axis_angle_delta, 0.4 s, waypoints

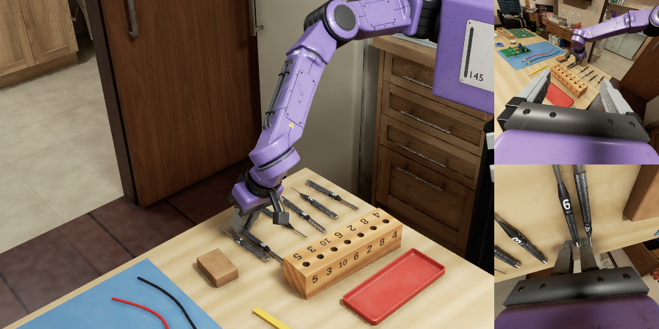R 661 -264 23, 9 -40 -91, 99 -10 14, 18. L 449 147 254, 51 -83 -24, -86 -52 -2, 94. Camera 1359 525 862, -56 -62 -55, -71 70 -6

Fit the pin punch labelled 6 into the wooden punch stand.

right position: 0.2 6.6 -0.3; rotation: -0.40 0.14 0.91 0.1
left position: 0.0 0.0 0.0
